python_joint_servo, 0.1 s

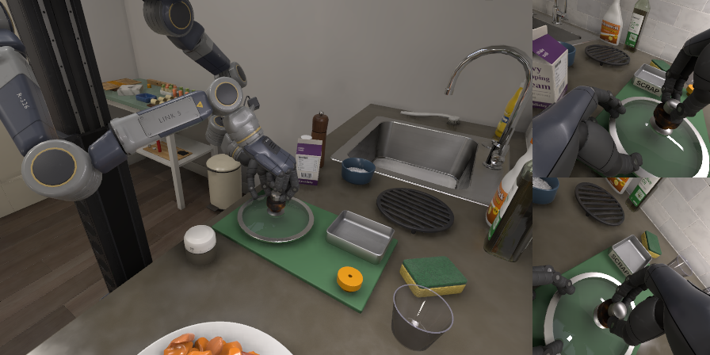R joints -2 47 -60 80 15 -78 45, 515 89 88, -1 -1 -100, 95 30 -1, 19, tips 16 29 124, 24 63 125, 6 63 125, -10 40 59, -21 40 54. L joints 83 45 -138 106 -42 -49 153, 463 142 37, 57 -55 -61, -74 -67 -8, 62, tips 18 -9 124, 23 -86 125, 9 -86 125, -10 -41 64, -21 -39 58. Torso joints 712. Base. Camera 806 -385 461, -48 71 -52, 82 57 2
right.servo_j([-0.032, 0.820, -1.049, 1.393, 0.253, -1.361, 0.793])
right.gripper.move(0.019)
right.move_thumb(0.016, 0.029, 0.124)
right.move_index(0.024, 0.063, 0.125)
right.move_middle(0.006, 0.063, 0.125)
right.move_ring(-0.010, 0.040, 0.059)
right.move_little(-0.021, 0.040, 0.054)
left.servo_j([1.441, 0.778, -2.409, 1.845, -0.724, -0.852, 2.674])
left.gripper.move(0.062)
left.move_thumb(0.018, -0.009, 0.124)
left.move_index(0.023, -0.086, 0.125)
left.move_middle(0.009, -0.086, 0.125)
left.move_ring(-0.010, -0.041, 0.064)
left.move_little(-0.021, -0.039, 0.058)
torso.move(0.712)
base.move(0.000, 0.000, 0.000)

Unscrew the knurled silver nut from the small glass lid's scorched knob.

right.servo_j([0.101, 0.848, -1.086, 1.381, 0.592, -1.171, 0.266])
right.gripper.move(0.004)
right.move_thumb(0.015, 0.042, 0.120)
right.move_index(0.022, 0.055, 0.123)
right.move_middle(0.006, 0.054, 0.121)
right.move_ring(-0.010, 0.040, 0.058)
right.move_little(-0.021, 0.041, 0.052)
left.servo_j([1.433, 0.774, -2.403, 1.832, -0.708, -0.849, 2.668])
left.gripper.move(0.063)
left.move_thumb(0.015, -0.009, 0.124)
left.move_index(0.023, -0.085, 0.125)
left.move_middle(0.006, -0.086, 0.126)
left.move_ring(-0.010, -0.041, 0.063)
torso.move(0.711)
